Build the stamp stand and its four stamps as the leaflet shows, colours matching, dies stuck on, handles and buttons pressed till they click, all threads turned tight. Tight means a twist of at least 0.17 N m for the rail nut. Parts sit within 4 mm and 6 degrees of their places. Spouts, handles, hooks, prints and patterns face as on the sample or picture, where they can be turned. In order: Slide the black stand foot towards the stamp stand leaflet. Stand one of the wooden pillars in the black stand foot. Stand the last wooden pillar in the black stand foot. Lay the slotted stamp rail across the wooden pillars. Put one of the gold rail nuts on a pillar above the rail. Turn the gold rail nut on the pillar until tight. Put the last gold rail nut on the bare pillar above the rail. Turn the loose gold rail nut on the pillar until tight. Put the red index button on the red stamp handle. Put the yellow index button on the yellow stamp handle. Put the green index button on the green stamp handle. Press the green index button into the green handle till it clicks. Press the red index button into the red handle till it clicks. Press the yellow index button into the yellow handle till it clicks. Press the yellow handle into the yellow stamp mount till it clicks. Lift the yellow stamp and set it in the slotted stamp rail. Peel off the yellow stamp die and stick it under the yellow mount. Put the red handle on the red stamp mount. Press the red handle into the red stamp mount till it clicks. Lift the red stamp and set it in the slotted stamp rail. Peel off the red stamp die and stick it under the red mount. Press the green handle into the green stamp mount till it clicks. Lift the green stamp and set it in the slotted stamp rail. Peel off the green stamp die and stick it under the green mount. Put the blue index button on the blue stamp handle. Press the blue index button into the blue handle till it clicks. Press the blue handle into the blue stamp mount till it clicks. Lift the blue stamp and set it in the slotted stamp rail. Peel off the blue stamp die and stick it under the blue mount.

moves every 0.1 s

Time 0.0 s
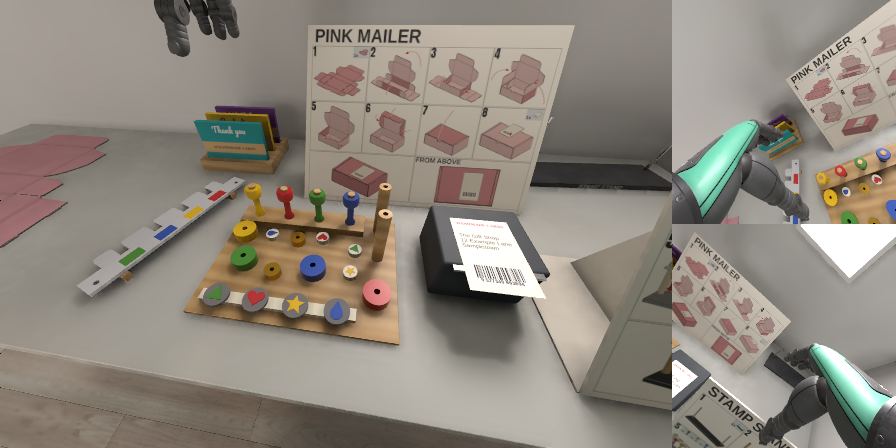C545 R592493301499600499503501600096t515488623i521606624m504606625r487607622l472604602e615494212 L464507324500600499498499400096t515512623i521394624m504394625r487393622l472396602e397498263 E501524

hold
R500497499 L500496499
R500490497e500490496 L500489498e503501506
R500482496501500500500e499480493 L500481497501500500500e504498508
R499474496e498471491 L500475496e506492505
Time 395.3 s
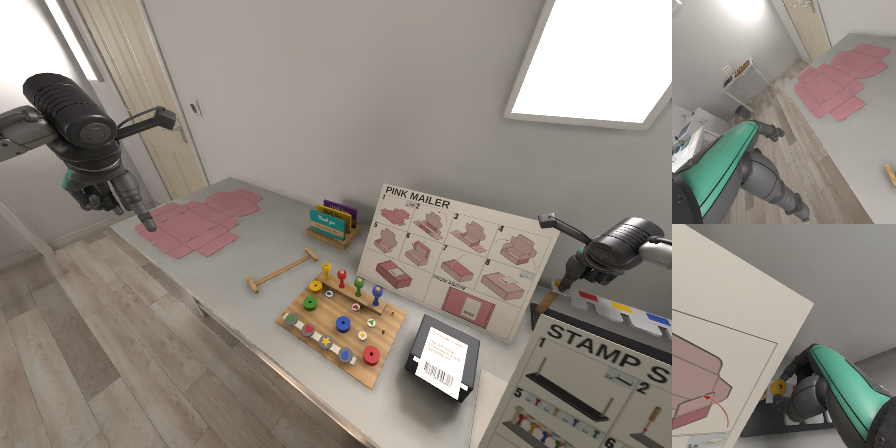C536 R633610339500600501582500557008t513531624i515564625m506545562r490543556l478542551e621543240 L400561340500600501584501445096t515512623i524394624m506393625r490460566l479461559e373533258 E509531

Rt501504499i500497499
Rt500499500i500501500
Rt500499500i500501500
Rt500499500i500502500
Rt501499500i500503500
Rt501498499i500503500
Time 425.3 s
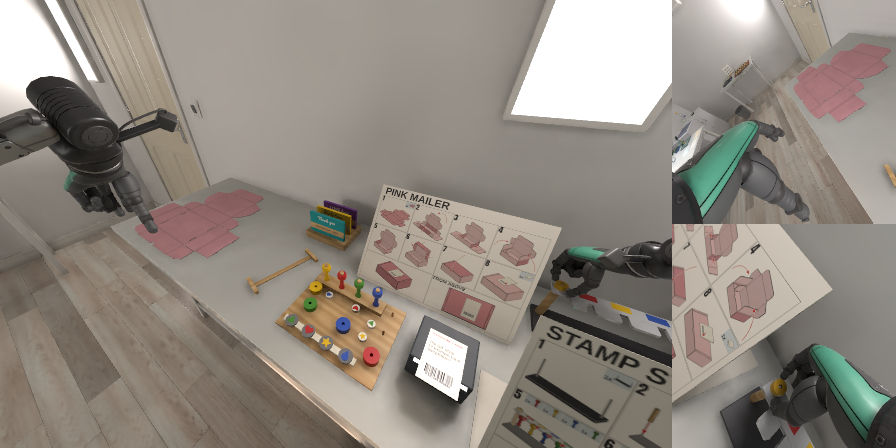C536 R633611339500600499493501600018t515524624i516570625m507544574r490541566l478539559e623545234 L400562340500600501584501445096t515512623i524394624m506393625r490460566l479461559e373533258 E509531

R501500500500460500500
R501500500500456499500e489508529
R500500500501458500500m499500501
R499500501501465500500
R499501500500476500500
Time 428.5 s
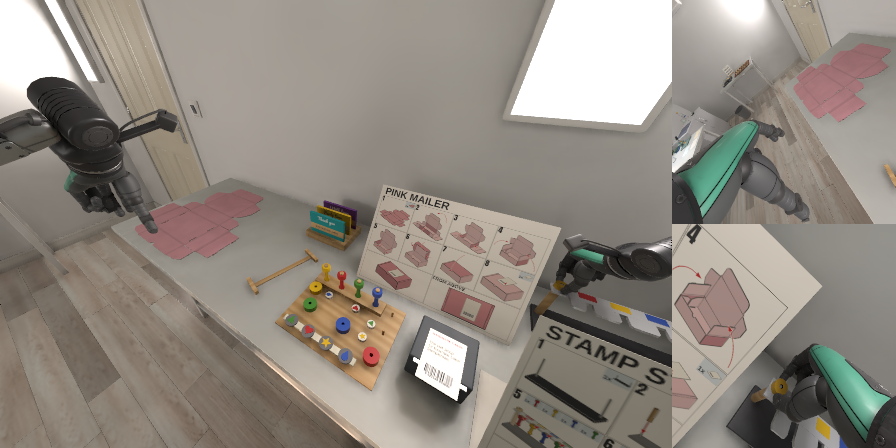C536 R633611339499600500548500588008t514532624i516565625m506545563r490542557l478541551e623543234 L400562340500600501584501445096t515512623i524394624m506393625r490460566l479461559e373534258 E509531

R501499501500541500500
R501499501500532500500t504515496r500501499
R501499501499519500500
hold
hold
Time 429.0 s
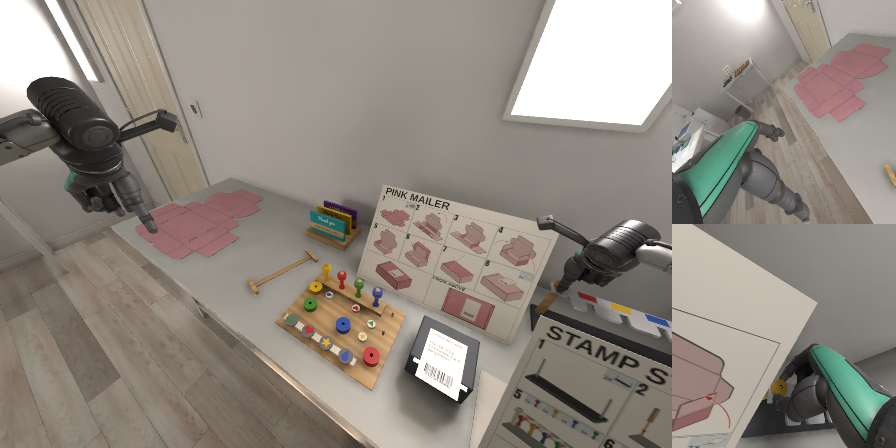C536 R633611339500600501582500557008t514531624i516564625m506545563r490543556l478542551e621545240 L400562340500600501584501445096t515512623i524394624m506393625r490460566l479461559e373533258 E509531

Rt504513496i501491497
Rt501505499i500497499
R501499501t500499500i500501500
Rt500499500i500501500
Rt500499500i500502500
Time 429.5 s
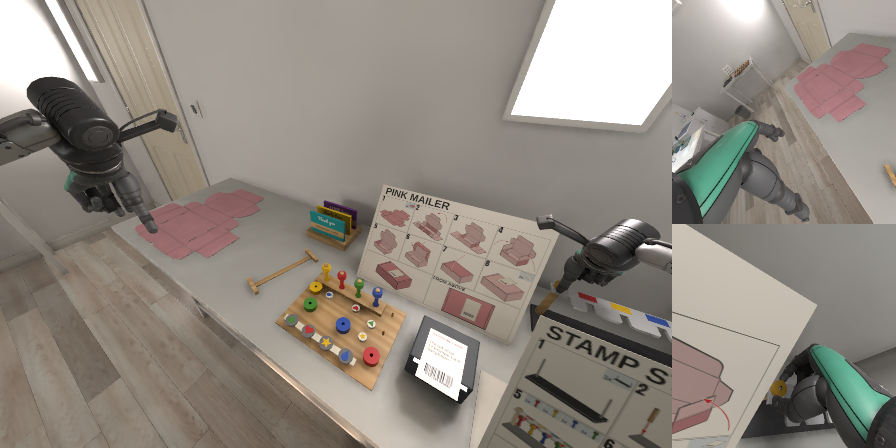C536 R633611339500600500582500557012t514528625i516565625m506545563r490543556l478542551e621545241 L400562340500600501584501445096t515512623i524394624m506393625r490460566l479461559e373534258 E509531

Rt500499499i500503500
Rt500498499i500504500
Rt500498499i500501500
R500500500500499500500
R500500500500494500500t501497500i500500501m500499504r500499504l500499503
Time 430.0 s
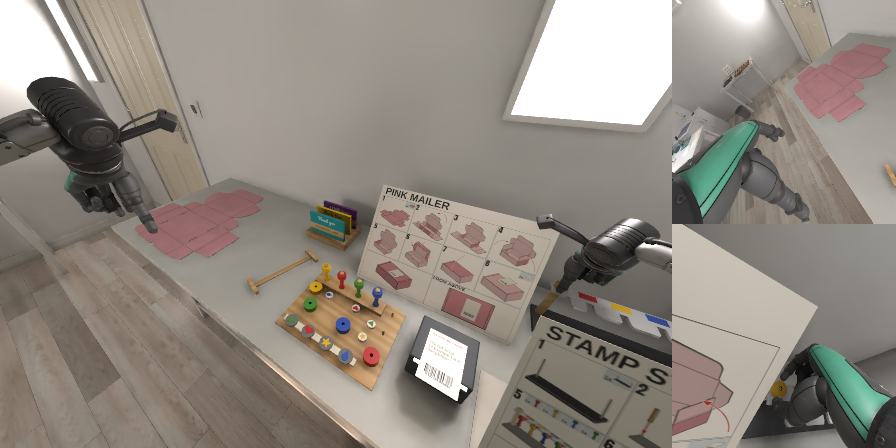C536 R633611339500600500582500557016t513526624i516568625m506545563r490543556l478542551e621545241 L400562340500600501584501445096t515512623i524394624m506393625r490460566l479461559e373533258 E509531

R500500499500486500500t501498501m500499507r500499503
R500500499500472500500i499501500m500499507r500498506l501498506
R500500499500459500500m500500505r500499504l500499504
R501499499501455500500t501500500i500501500m500500504r500500504l500500502
R501499499501458500500r500500503l500500502
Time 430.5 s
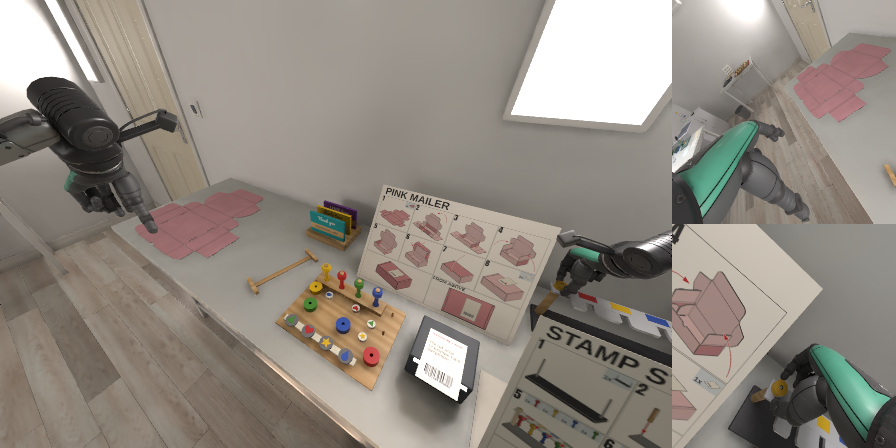C536 R633611339499600499541501591018t514524624i515570625m506543572r490541563l478540557e623544234 L400562340500600501584501445096t515512623i524394624m506393625r490460566l479461559e373534258 E509531

R501499500501461499500m500500502l501499503
R501499500501462499500r500500502
R501499500500462500500r500500502
R501500500500460500500r500499501
R501501500500456500500m500501501
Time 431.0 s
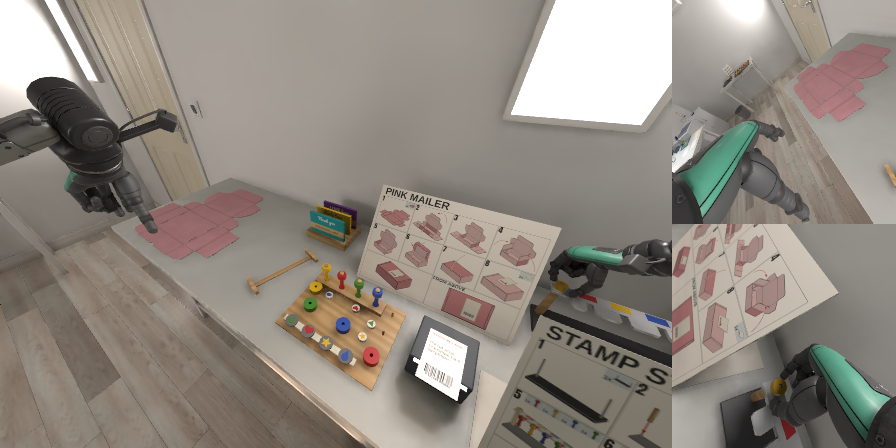C536 R633611339500600499472501596018t515524624i516570626m506543573r490541566l479539560e622547238 L400562340500600501584501445096t515512623i524394624m506393625r490460566l479461559e373534258 E509531

R500501500500458500500
R499500501500465500500
R500500500500476499500
R500500500500488499500
hold
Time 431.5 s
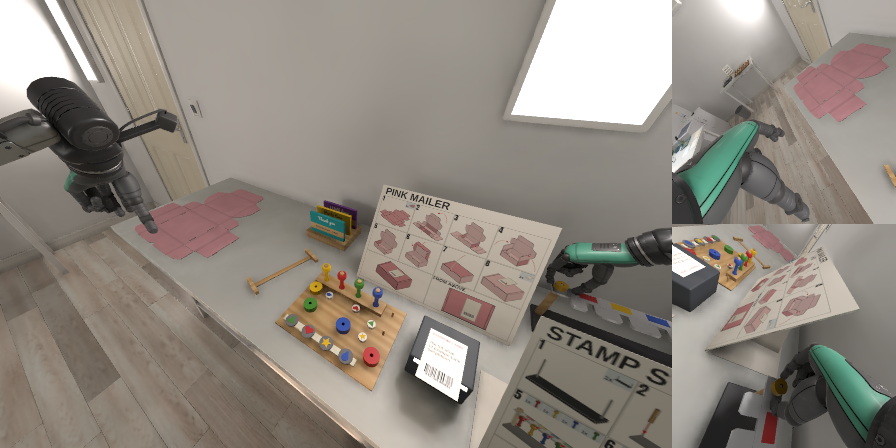C536 R633611339500600499427500569018t515524624i516570626m506544574r490540566l479539560e615550253 L400562340500600501584501445096t515512623i524394624m506393625r490460566l479461559e373533258 E509532

R501500499
Rt500505500i500495500
hold
Ri500494500
Rt500504500i500500499
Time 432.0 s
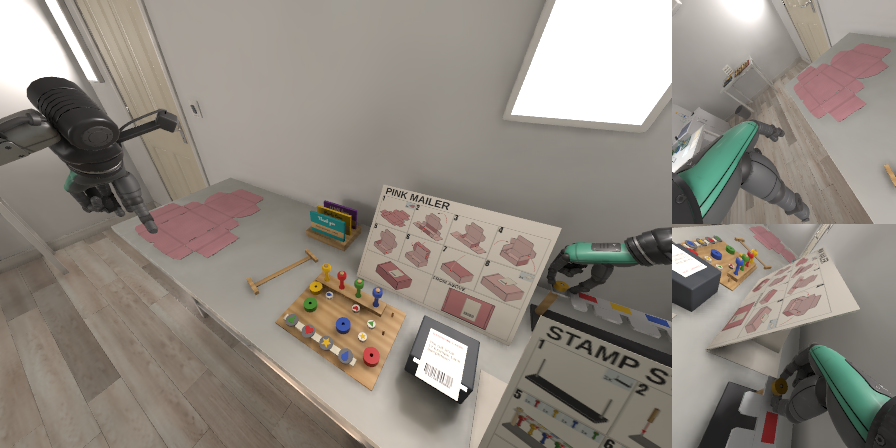C536 R633611339500600499427501569013t515528624i515567626m506544574r490540566l479539560e614550253 L400562340500600501584501445096t515512623i524394624m506393625r490460566l479461559e373533258 E509531

Rt500504500
Rt500504500
Rt499504500
Rt500505500i500501500
Rt500501500
Rt500505498i500494499m500500499l500501499
Rt501511496i501488498m500500497r500500497l500500498
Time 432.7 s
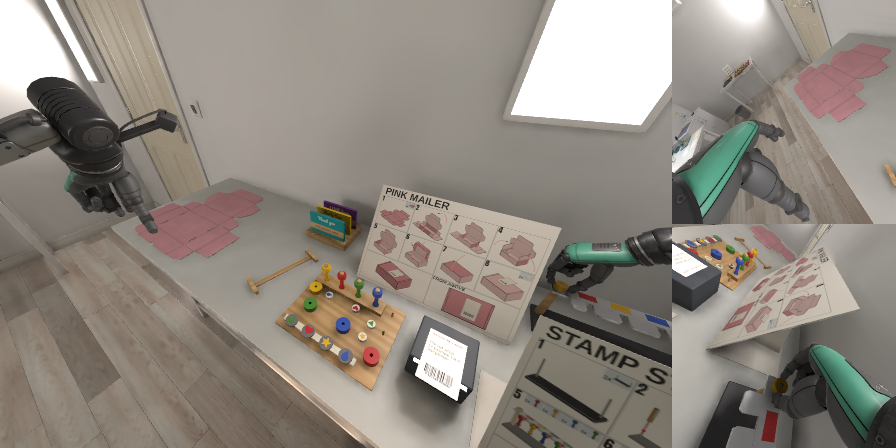C536 R633611339500600499427501569009t515532625i515569625m506544574r490540566l479539559e614550253 L400562340500600501584501445096t515512623i524394624m506393625r490460566l479461559e373533258 E509531

Rt501516494i502485496l501500497
R500500500500503500500t501515495m500500497r500500497l501500497
R500500500500509500500t501515495i502486496m500500497r500500497e508496487
R500499500500521500500m500500497r500500497l500500498
R500499500501536501500m500500497r500500497l500500498
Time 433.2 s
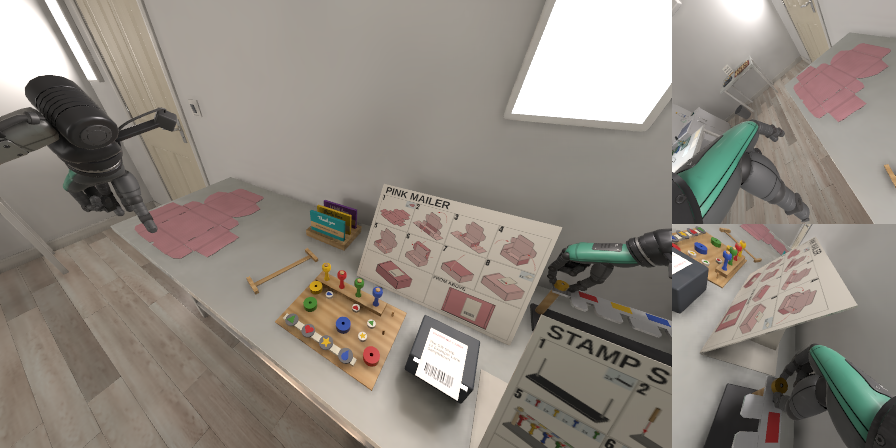C536 R633611339501600499438501579007t514534624i516567625m506544569r491540561l479539555e618549247 L400561340500600500584501445096t515512623i524394624m506393625r490460566l479461559e373533258 E509531

R500499500501544501500m500500497r500500497l500501498
R499499500501543501500
R499499501501539501500t503515495m500500497r499501498l500501498
R499499502501538501500
R499499501500538501500i501488497m500500497l500501498
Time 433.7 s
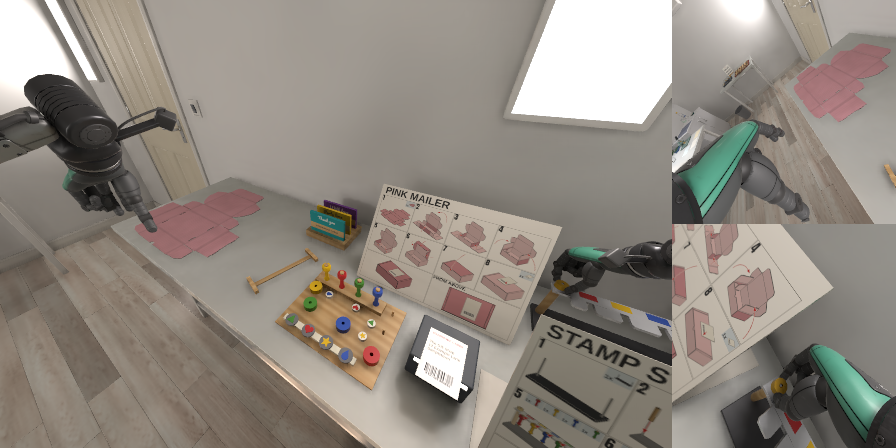C536 R633611339499600499507501600007t514533624i516566625m506544565r490540558l479540552e623544233 L400561340500600501584501445096t515512623i524394624m506393625r490460566l479461559e373533258 E509531

R499499501500539500500m500501498r500501499e500494501
R500499502500542500500
R501499502500545500500
R501499502500541500500t505516495r500502499l500501500
R501499502500532500500
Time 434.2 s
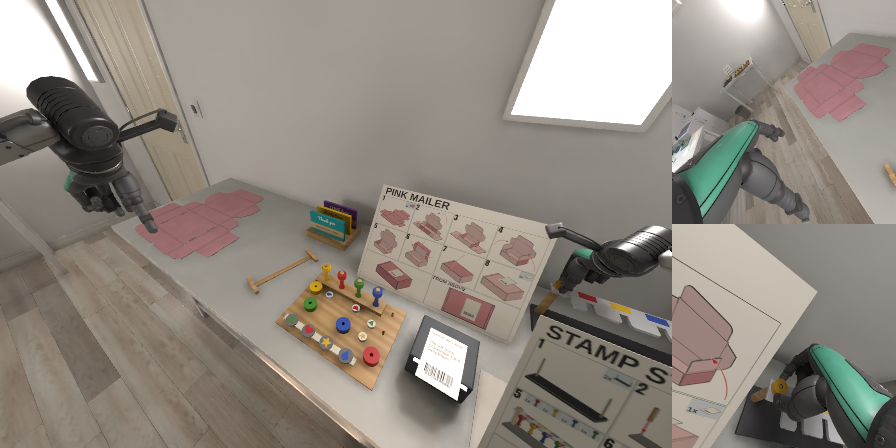C536 R633611339499600500572500570008t513532624i516565625m506545563r490542557l478541551e622544238 L400562340500600501584501445096t515512623i524394624m506393625r490460566l479461559e373533258 E509531

R502499502500519500500
hold
hold
Rt505514496i500492498
Rt502505499i500497499
